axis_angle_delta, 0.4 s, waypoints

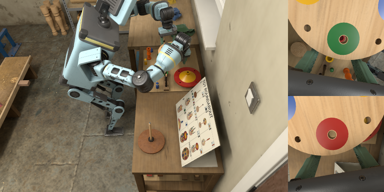R 565 -257 238, -3 19 -98, 99 15 0, 68. L 536 -64 237, 3 -20 -98, -99 -15 0, 68. Base. Camera 319 -1240 1190, 1 62 -78, 99 -10 -6

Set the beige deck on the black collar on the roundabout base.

right position: -4.1 -7.4 0.1; rotation: 0.04 0.06 1.00 6.8; gripper: 6.8
left position: -6.1 -8.4 0.2; rotation: -0.09 0.04 1.00 5.9; gripper: 6.8
base: 0.0 0.0 0.0
